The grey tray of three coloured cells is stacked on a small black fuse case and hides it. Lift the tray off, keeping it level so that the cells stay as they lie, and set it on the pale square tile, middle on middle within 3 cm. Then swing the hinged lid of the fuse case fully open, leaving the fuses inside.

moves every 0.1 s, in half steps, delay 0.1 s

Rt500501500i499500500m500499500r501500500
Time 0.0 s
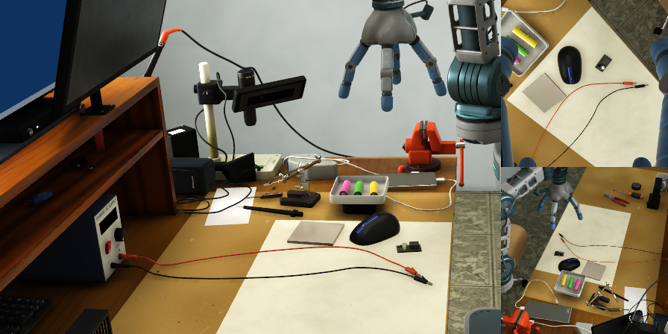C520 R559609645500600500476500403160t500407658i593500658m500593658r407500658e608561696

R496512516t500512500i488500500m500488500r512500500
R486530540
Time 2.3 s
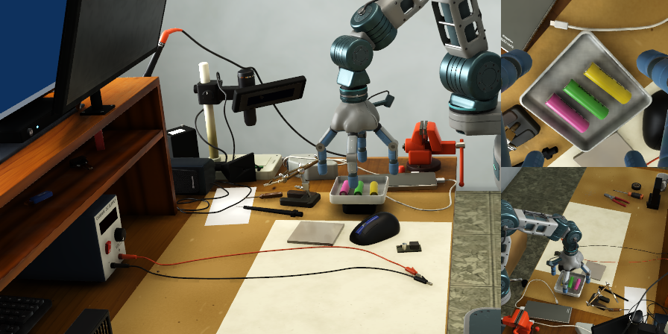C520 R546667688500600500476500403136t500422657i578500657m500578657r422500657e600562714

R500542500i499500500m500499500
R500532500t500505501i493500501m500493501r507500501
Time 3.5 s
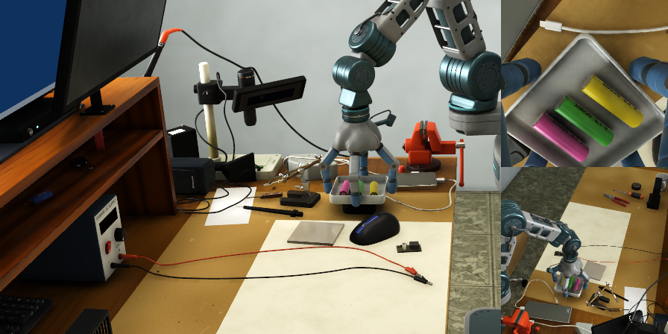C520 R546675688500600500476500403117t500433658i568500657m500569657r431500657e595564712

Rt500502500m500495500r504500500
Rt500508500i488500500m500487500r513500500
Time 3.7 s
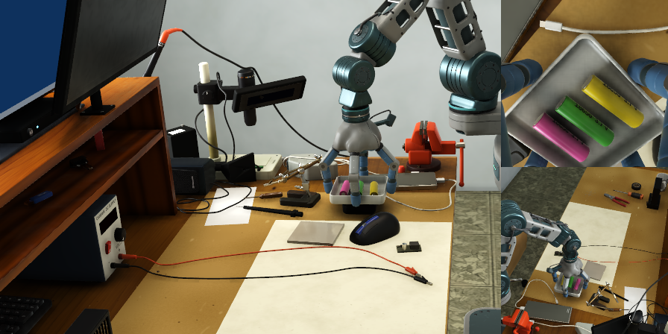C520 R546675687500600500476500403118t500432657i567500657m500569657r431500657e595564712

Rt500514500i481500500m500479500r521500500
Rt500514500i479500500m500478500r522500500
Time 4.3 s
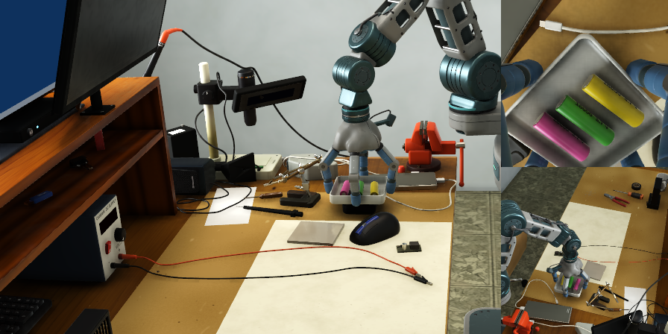C520 R546675687500600500476500403114t500434658i566500658m500568658r433500658e596564712

R496478499498500493500
R479472483
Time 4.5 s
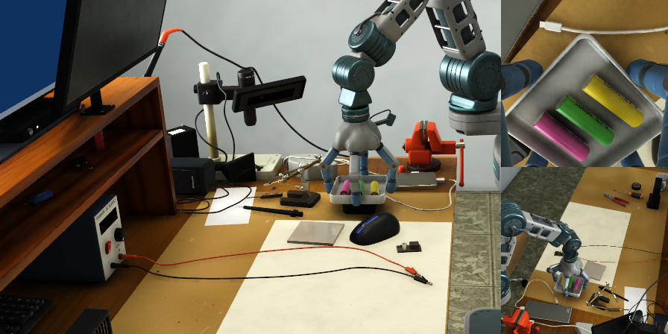C520 R546673687503600500476500403114t500434658i566500658m500568658r433500658e595564712

R460474465499500502500
R439486442500500504500
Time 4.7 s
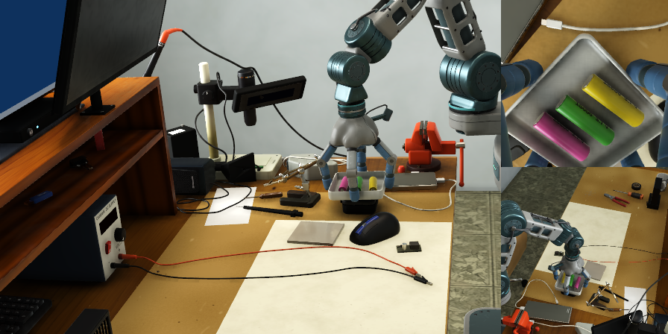C520 R543671685503600499476500403114t500434658i566500658m500568658r433500658e594564711

R426500426502500505500
R418512418504500506500
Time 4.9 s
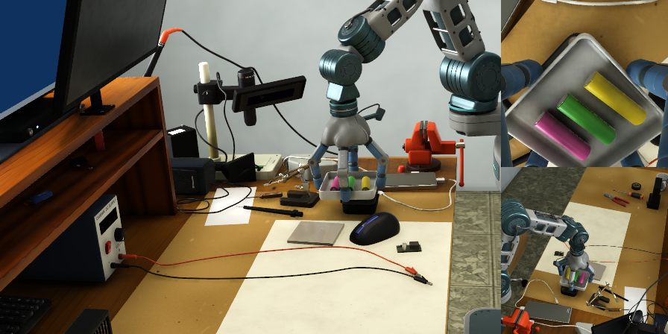C520 R536670678501600500475500403114t500434658i566500658m500568658r433500658e588568704

R418518420505500509500
R429534435501500509500
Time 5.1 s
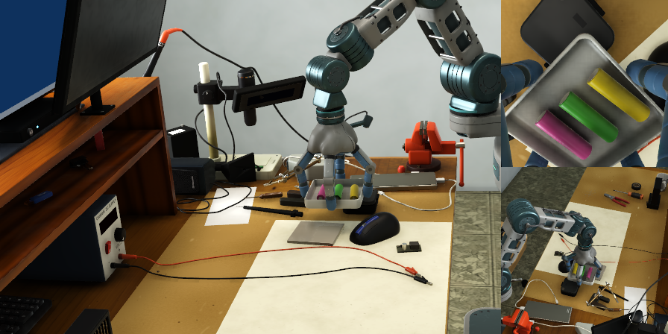C520 R527671670500600501475501403114t500434658i566500658m500568658r433500658e581573696

R447550453496500505500
R470548477496500500500
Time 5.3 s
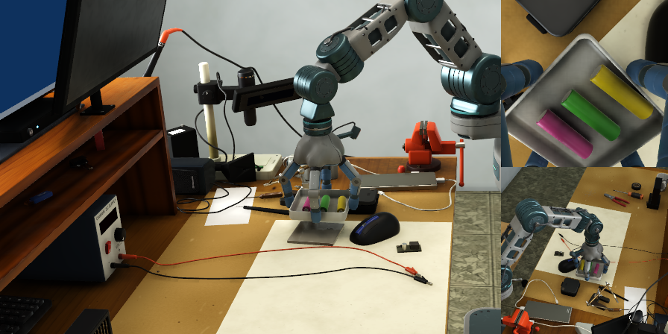C520 R519677662498600501475501403114t500434658i566500658m500568658r433500658e576578692

R490536494498500495500t500510500i485500500m500484500r516500500
R500518500t500503500i495500500m500495500r505500500
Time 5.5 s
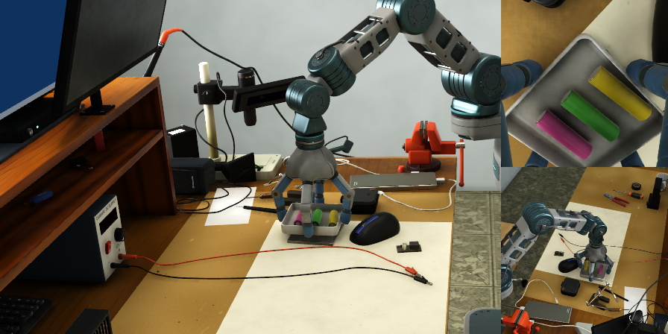C520 R517681661499600501475500403114t500434658i566500658m500568658r433500658e573581690

Rt500499500i501500500m500501500r499500500
Rt500497500i503500500m500503500r497500500
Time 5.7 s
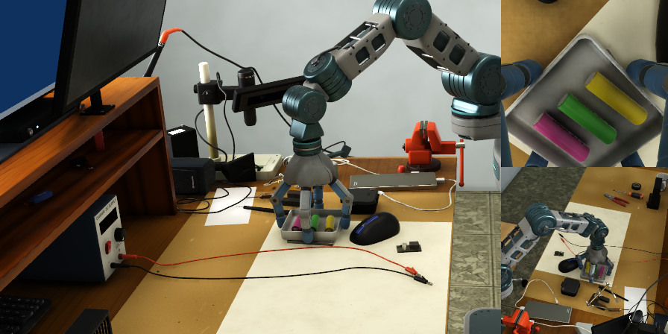C520 R517682661500600500475500403117t500433657i567500657m500569657r432500657e573582691

Rt500495500i505500500m500505500r495500500
Rt500494500i506500500m500505500r495500500
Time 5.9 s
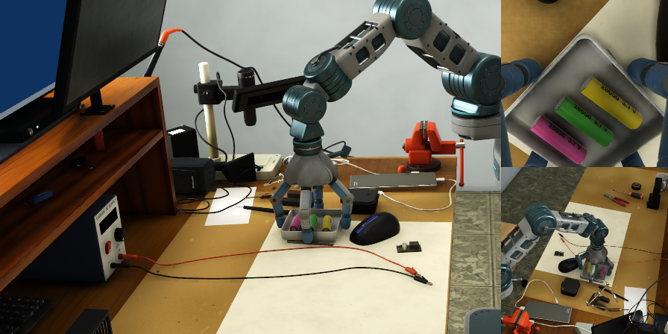C520 R517682661500600500475500403119t500432657i569500658m500570657r430500657e573582691

Rt500496500i504500500m500503500r497500500
Rm500501500r499500500
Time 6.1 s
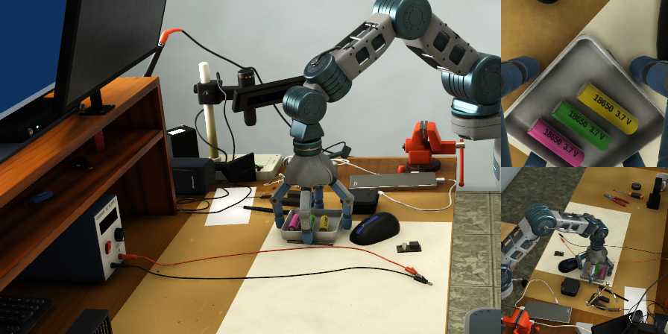C520 R517682661500600500475500403126t500428658i572500658m500573657r427500657e573582691

hold
hold
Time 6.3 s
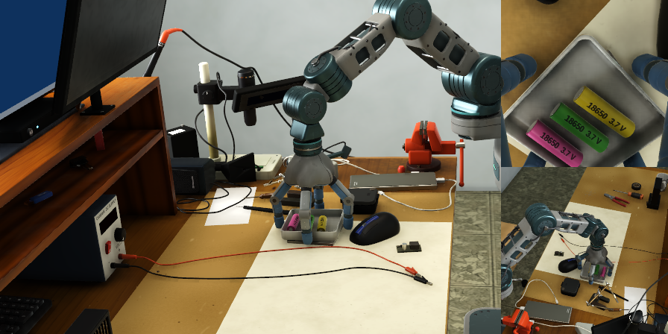C520 R517682661500600500475500403127t500427658i573500658m500574658r427500658e573582691

hold
hold
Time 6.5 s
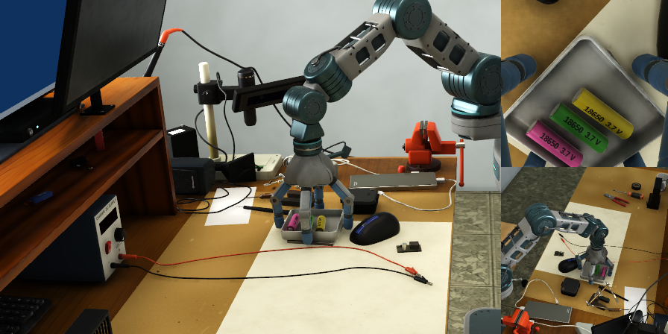C520 R517682661500600500475500403127t500427658i573500658m500574658r427500658e573582691

hold
R500472500t500496500i504500500m500504500r496500500
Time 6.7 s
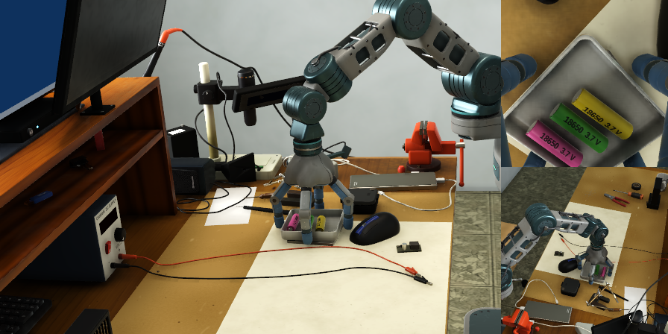C520 R517682661500600500475500403127t500427658i573500658m500574658r427500658e573582691

R499444502500496500500
R499434508505484504500m500503500
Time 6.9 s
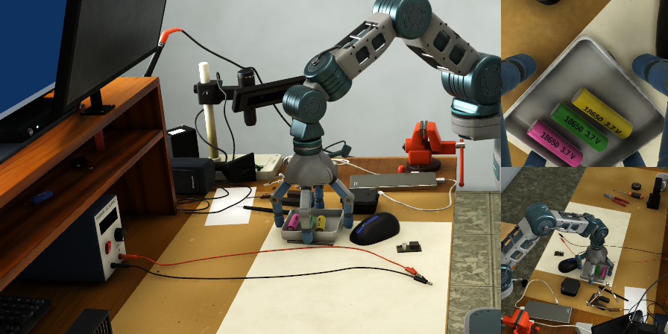C520 R517676661500600500477500403133t500424658i575500658m500576658r424500658e575579692

R500442517510472506500
R508458524512464507500
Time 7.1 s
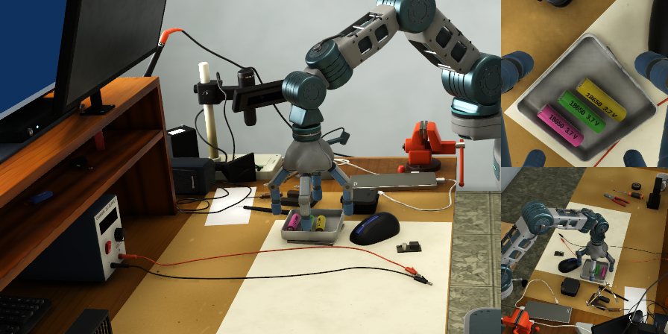C520 R517671663498600502483502401134t500423658i576500658m500577658r423500658e578577692

R516472530512464507500
R517484533512464509500
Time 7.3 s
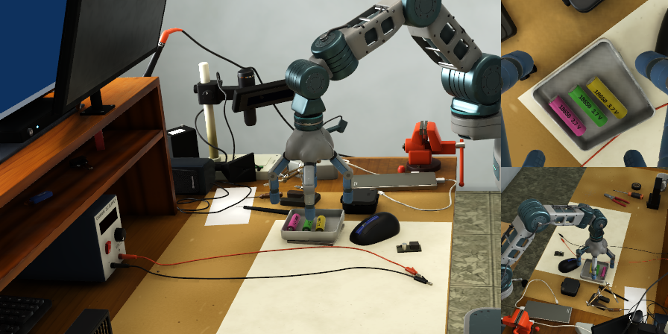C520 R519667666494600507500507400134t500423658i577500658m500577658r423500658e581574694

R517490528512464509500
R518492526512464507500
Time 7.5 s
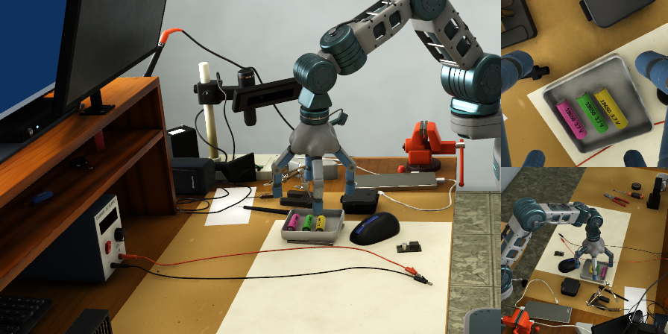C520 R520666669490599509510510401134t500423658i577500658m500577658r423500658e584572695

R516492524512464507500
R515492521512464509500
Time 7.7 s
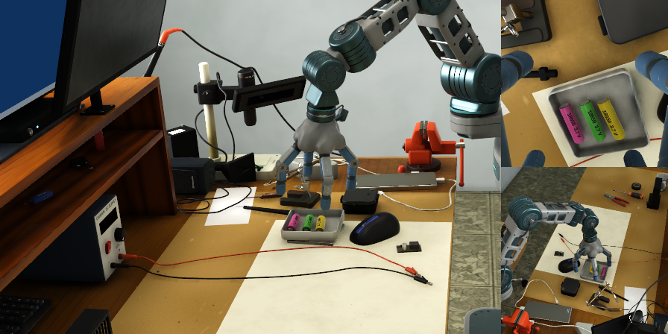C520 R522665672486598512523515404134t500423658i577500658m500577658r423500658e588570697

R516492519512466509500
R517492517512466509500
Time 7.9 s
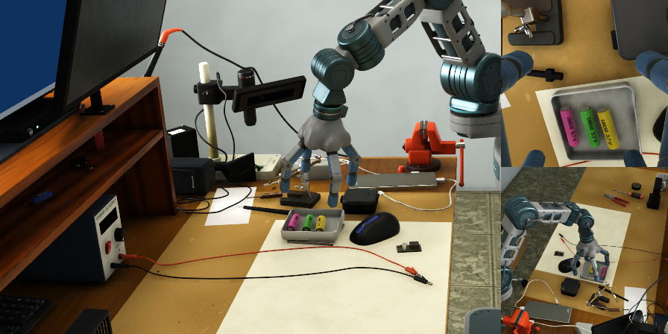C520 R523664674481597513536520409134t500423658i577500658m500577658r423500658e591568698

R518492516512464509500
R518490514512464507500
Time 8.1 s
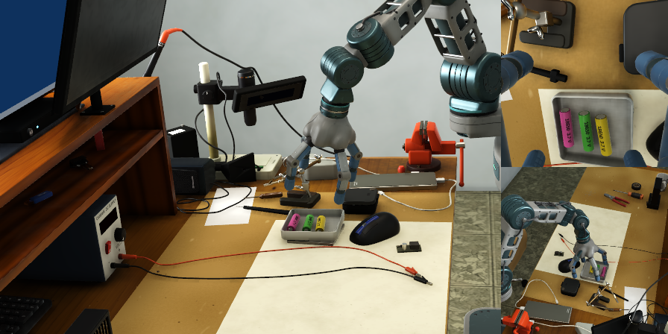C520 R525663676474596515549526417134t500423658i577500658m500577658r423500658e594566700

R519490512512466507500
R520492510512466509500
